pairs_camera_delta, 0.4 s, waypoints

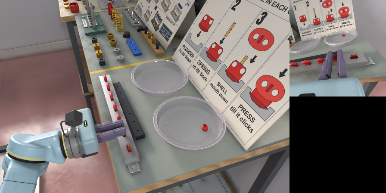R -56 76 517, 95 -23 23, 32 62 -71, 13. Base. Camera 445, -2 -75 -66

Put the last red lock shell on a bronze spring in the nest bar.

position x=+0 y=-3 z=-2 grip=+7 | base forward=+0 left=+0 turn_left=+0.0
